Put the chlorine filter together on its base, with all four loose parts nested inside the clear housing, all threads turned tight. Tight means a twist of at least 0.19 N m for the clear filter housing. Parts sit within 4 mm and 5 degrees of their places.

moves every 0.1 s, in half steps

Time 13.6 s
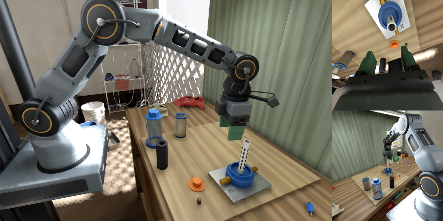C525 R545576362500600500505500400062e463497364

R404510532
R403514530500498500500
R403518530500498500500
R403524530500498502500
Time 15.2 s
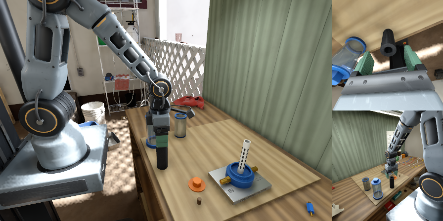C525 R492593378500600500509500400076e434482369

R500514500
R500530498
R502540498
R500540498500498502460
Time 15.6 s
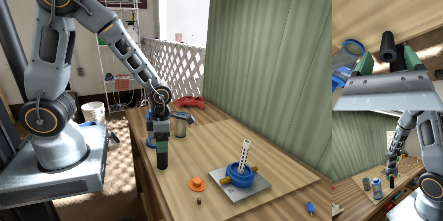C525 R492598378500600500509500400076e439483369

R500538500500498500460
R500532500500500500460
R500518500
R500506500500500500463
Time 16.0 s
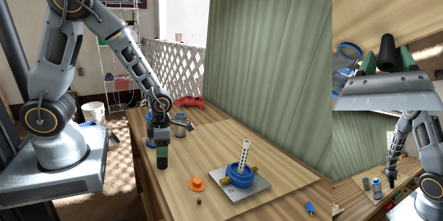C525 R492605378499600500509500400055e445486370

hold
hold
hold
hold
hold
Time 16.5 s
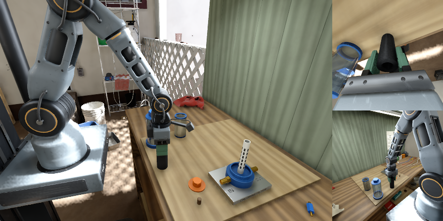C525 R492605378499600500509500400040e445486370

R504482499
R512464496
R529450490
R546442483
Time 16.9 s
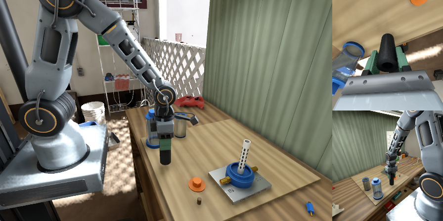C525 R495598377500600500509500400040e441484369

R562436479
R571432477
R575430475500500498500
R577432474
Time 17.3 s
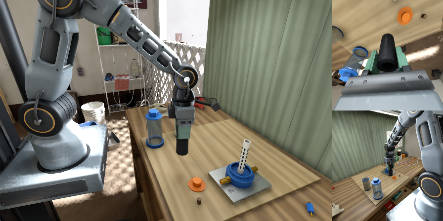C525 R512582372500600500509500400040e442484367

R577434474
R577434474
R579436474
R579436474
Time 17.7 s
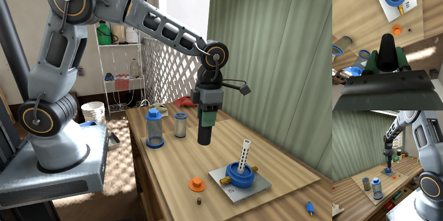C525 R530567366500600500509500400040e449488366

R581438474
R583440474
R583448474
R581456474
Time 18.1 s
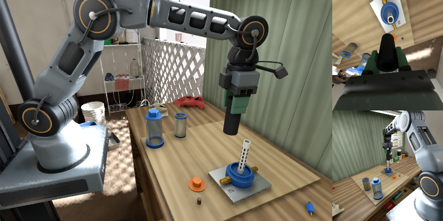C525 R548555361499600500509500400040e462496364

R567472478
R552490482
R531508489
R516520496
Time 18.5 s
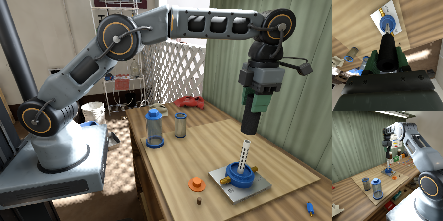C525 R558554357500600500509500400040e473507362

R504518499
R500510500
R500504500
hold
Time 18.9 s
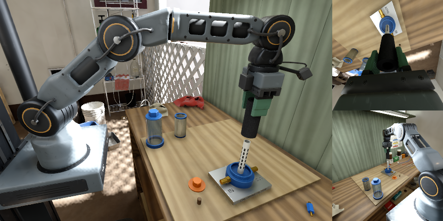C525 R558556357500600500509500400040e473508362

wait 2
R500502500
R500506500
R500510500
R500510502
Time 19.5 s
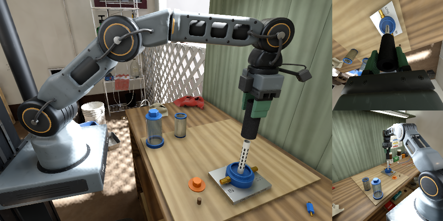C525 R558557357500600500509500400040e473508362

R502510502
R502510502
R502510500
R502510500
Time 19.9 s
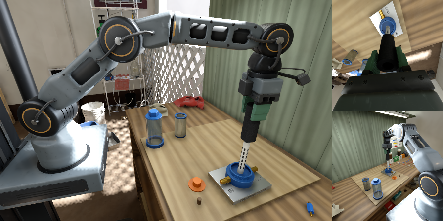C525 R558560358500600500509500400040e474508362

R502510500
R500510502
R500510500
R500510500
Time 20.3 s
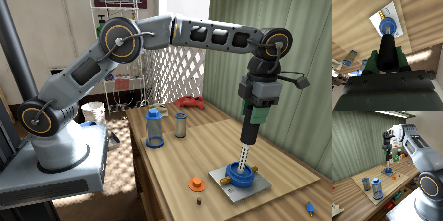C525 R559562358500600500509500400040e474509362

R500512500
R500512500
R500508500
hold
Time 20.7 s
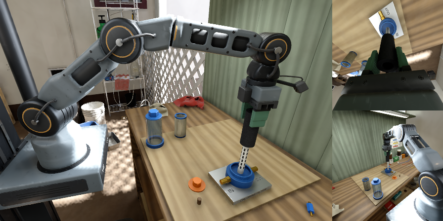C525 R559565358500600500509500400040e474509362

hold
hold
R500522500
R500544500
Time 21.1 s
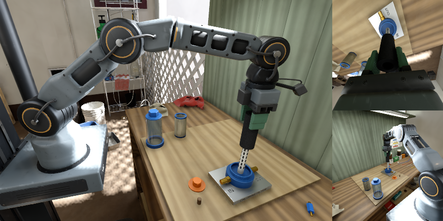C525 R559567358500600500509500400040e474509362

R500560500
R500564500
R500568500
R500568500
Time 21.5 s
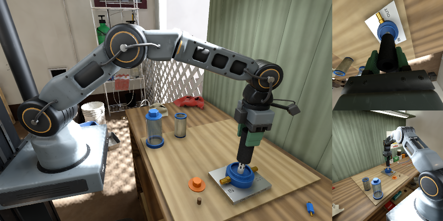C525 R559583358500600500509500400040e476512362

R500564500
R500554500
R500540500
R500524500
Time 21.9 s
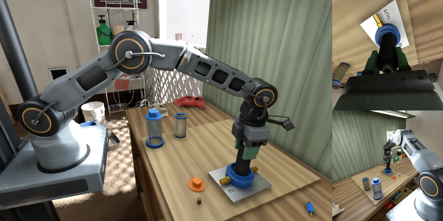C525 R559593358500600500509500400040e479515362

R500510500
hold
hold
R500502500500500500516
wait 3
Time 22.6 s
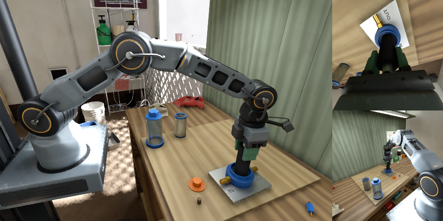C525 R559594358500600500509500400044e479516362

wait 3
R500500500
hold
hold
R500476500500500500536
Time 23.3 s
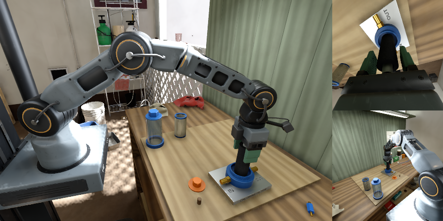C525 R559594358500600500509500400056e479516362

R498452502
R492438511
R484436527
R471444549
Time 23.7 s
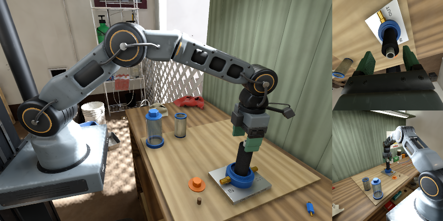C525 R557582360500600500509500400074e475510363

R460458571
R452474584
R447488591
R445500595
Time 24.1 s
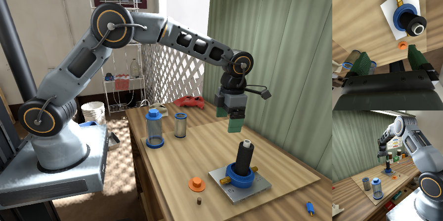C525 R547576378500600500509500400092e466500370

R445506595502498502500
R447512593
R447514591
R447518591
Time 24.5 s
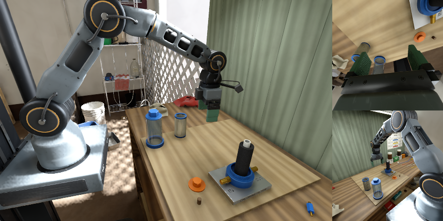C525 R536578396500600500510500400092e459495378

R447522593500498500500
R447526591
R448528589
R450532586
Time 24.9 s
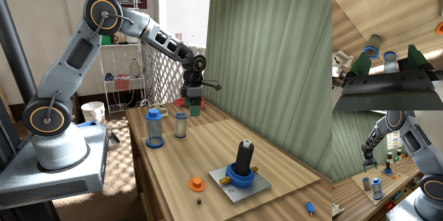C525 R524583416500600500511500401092e455494386

R455536579
R464534560
R476530540
R489522520
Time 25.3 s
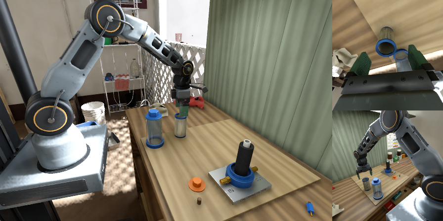C525 R515591431500600500511500401092e454497392

R497514508
R498508502
hold
hold
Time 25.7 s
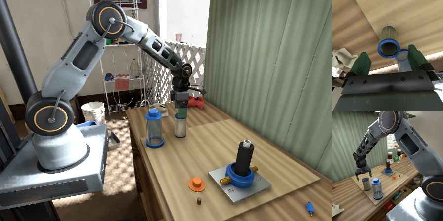C525 R514593433500600500511500401092e454497393

hold
hold
R502514498
R503528495500498502500
R503538495
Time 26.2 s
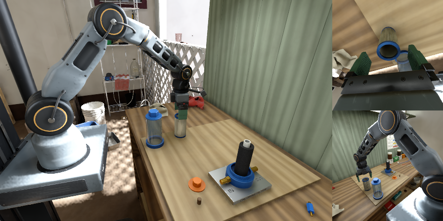C525 R514596432500600500511500401092e456499394

R501538496500500500460
R500536498500500500460
R500530500500500500460
R500518500
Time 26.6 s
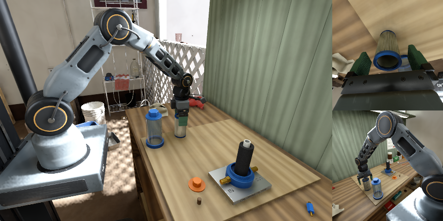C525 R515604432499600500512500401087e459502395

R500506498500500500460
hold
R500500500
hold
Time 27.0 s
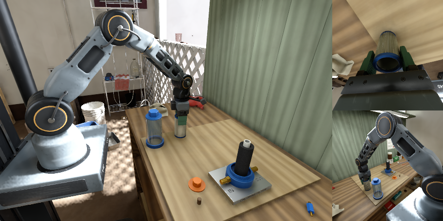C525 R514605432499600500511500401057e459502395

hold
R502484498
R505468491
R516456471
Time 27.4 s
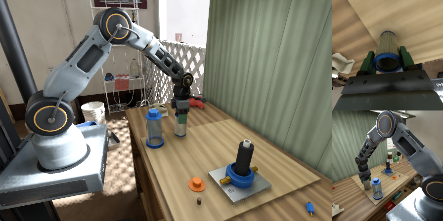C525 R515602431499600500512500401056e458501394

R527450453
R537446438
R542444427
R545442423500500498500
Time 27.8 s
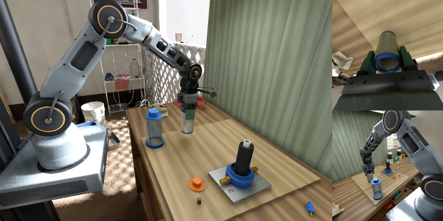C525 R522590418499600501512501401056e457496387

R545444423
R545444423
R545446421
R547446420
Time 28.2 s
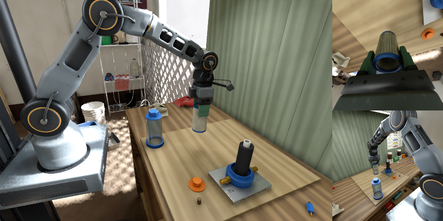C525 R533578401500600501512501401056e458495379

R547448420
R547450420
R547452418
R549454418
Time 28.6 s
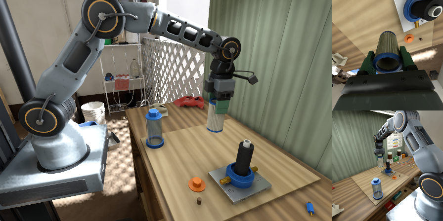C525 R543566384500600501511501401056e462496372

R549454418498500498500
R549460418
R547468420
R540482429
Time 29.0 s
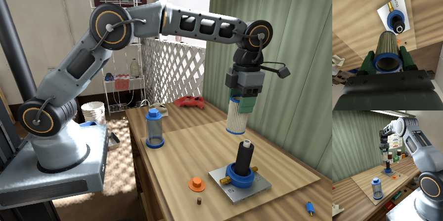C525 R554557366500600500511500401056e469503365

R530496445
R520510469
R510520486
R503518495
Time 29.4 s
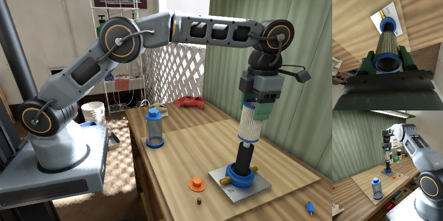C525 R559559358500600500511500401056e474509362

R500510500
R500506500
hold
hold
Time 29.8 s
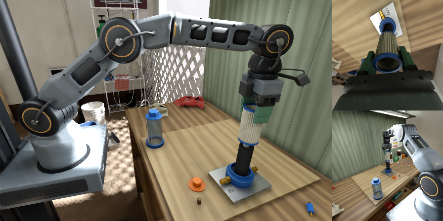C525 R559561358500600500511500401056e474509362

hold
R498502500
R500506502
R500510502
R502512500
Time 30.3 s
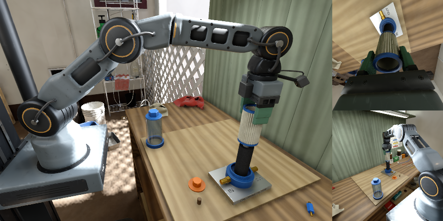C525 R559562358500600500511500401056e474509362

R502510500500500502500
R500510500
R500512500
R500510500502500500500
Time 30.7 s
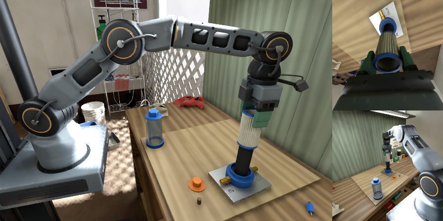C525 R559564358499600500511500401056e475510362

R500512500
R502512500
R502510500
R500510500
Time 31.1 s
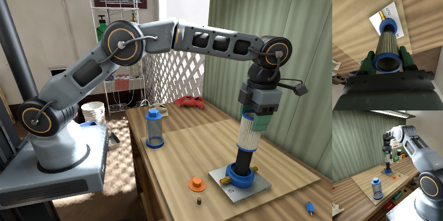C525 R559567358499600501511501401056e475510362

R498510500
R500504500
hold
hold
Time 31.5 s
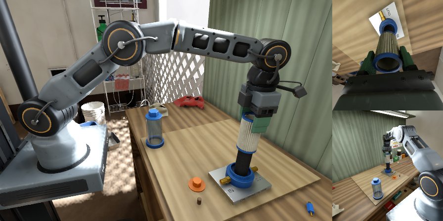C525 R559568358499600501511501401056e475510362

R500518500
R500538500
R500554500
R500560500
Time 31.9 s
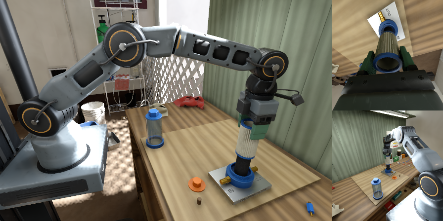C525 R559575358499600501511501401056e476511362

R500562500
R500560500
R500554500
R500546498
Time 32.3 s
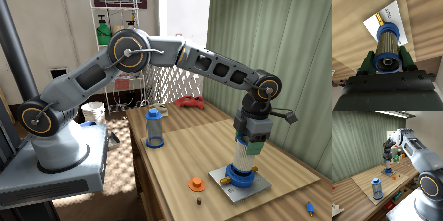C525 R559589358499600501511501401056e478515362

R500532498
R500522500
hold
R500504500
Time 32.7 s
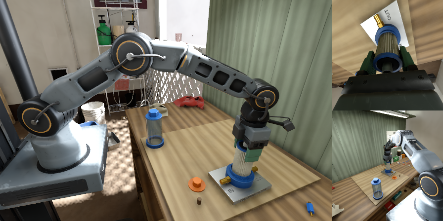C525 R559593358499600501511501401056e479516362

hold
hold
R500500500
hold
hold
hold
R500500500500500500516
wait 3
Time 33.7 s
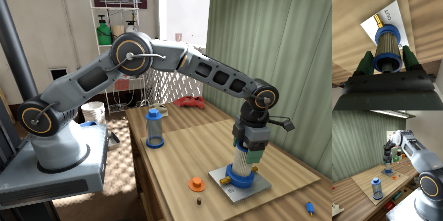C525 R559593358499600501511501401072e479516362

hold
hold
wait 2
R500480500
R500464500
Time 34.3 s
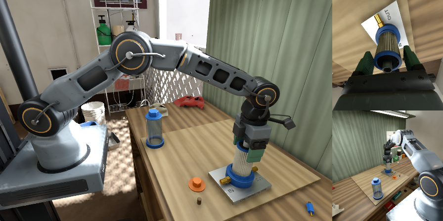C525 R559590358500600501511501401072e479516362

R490462499
R478474499500502500492
R459494498
R441518497500504500500
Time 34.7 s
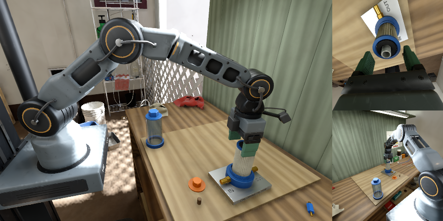C525 R554587358500600501511501401072e474509362

R426538495498504500500
R420552494498506500500
R419562496500506500500
R422566495500506500500
